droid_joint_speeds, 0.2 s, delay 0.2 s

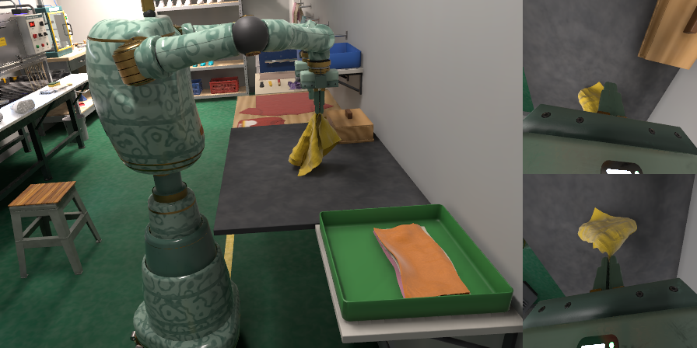R joints 105 16 -110 71 -102 94 -66, 540 -96 213, -1 -1 -100, 100 0 -1, 2. L joints 95 17 -92 71 127 -109 -2, 539 91 212, -1 0 -100, 100 -1 -1, 0. Torso joints 437. Base. Camera 365 -1355 583, -2 91 -42, 100 -1 -7

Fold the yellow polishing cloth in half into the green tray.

[0.00, -0.02, 0.00, -0.03, 0.00, 0.01, -0.02, 1.00, -0.01, -0.02, 0.01, -0.04, 0.00, -0.01, -0.02, 1.00, 0.000, 0.000, 0.000, 0.00]
